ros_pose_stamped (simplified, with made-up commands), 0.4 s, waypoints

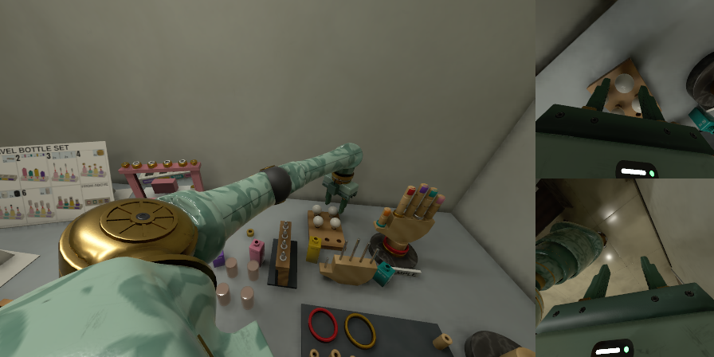R 332 -377 143, -1 0 -100, 51 -86 -1, 54. L 623 398 77, 0 0 -100, 6 -100 0, 50. Base. Head 58 34. Camera 124 75 564, 44 70 -56, 85 -53 0
right_pose: {position: {x: 0.3316, y: -0.3774, z: 0.1434}, orientation: {x: -0.964, y: -0.266, z: 0.003, w: 0.002}}
right_gripper: {position: 0.0545}
left_pose: {position: {x: 0.6225, y: 0.3985, z: 0.0767}, orientation: {x: 1.000, y: 0.029, z: 0.001, w: 0.002}}
left_gripper: {position: 0.0501}
base: {forward: 0.0000, left: 0.0000, turn_left: 0.000}
head: {pan: 1.011, tilt: 0.594}

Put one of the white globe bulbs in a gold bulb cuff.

right_pose: {position: {x: 0.3315, y: -0.3775, z: 0.1434}, orientation: {x: -0.964, y: -0.266, z: 0.003, w: 0.002}}
left_pose: {position: {x: 0.6230, y: 0.3982, z: 0.0498}, orientation: {x: 1.000, y: 0.029, z: 0.007, w: 0.001}}
head: {pan: 1.008, tilt: 0.595}
